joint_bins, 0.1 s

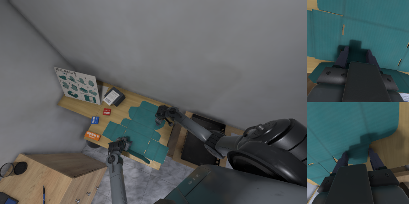R joints -5 7 -8 74 -26 -68 14, 345 -210 15, -3 5 -100, 32 -95 -6, 65. L joints -5 -1 -13 72 -15 -57 -34, 372 86 18, 12 -22 -97, -87 -49 0, 55. Torso joints 681. Base. Head -37 69. Camera 205 -34 988, 29 -22 -93, -61 -80 0

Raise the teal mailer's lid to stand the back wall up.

122 127 136 134 120 139 128 174 128 128 128 128 128 128 128 148 128 128 128 128 128 128
